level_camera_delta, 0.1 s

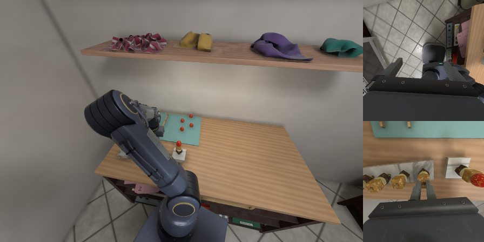R -158 615 467, -1 100 -1, 100 1 -9, 13. L -466 292 -130, 0 100 0, 44 0 90, 110. Base. Head -64 43. Camera 1576, 0 69 73, 100 0 0

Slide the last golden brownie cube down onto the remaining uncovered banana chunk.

R499514499 L500500500500500500500 B500500500
